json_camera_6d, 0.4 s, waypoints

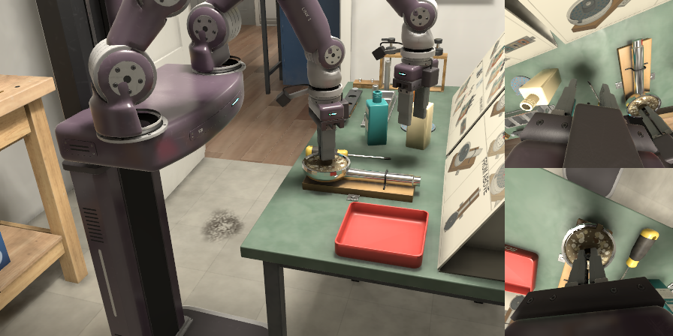R 161 -34 1144, 8 89 46, -18 -44 88, 10. L 356 -117 1170, 6 89 45, -77 33 -55, 45. Base. Camera 577, -7 -89 -45
{"right": {"position": [0.161, -0.034, 1.144], "rotation": [-0.980, 0.153, -0.125, -0.180, -0.436, 0.882], "gripper": 0.010}, "left": {"position": [0.356, -0.117, 1.170], "rotation": [0.640, 0.315, -0.701, -0.766, 0.332, -0.550], "gripper": 0.045}, "base": [0.000, 0.000, 0.000]}

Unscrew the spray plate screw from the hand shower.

{"right": {"position": [0.160, -0.033, 1.144], "rotation": [-0.418, 0.441, -0.794, -0.905, -0.127, 0.406], "gripper": 0.000}, "left": {"position": [0.356, -0.116, 1.171], "rotation": [0.640, 0.315, -0.701, -0.766, 0.332, -0.550], "gripper": 0.045}, "base": [0.001, 0.000, 0.001]}
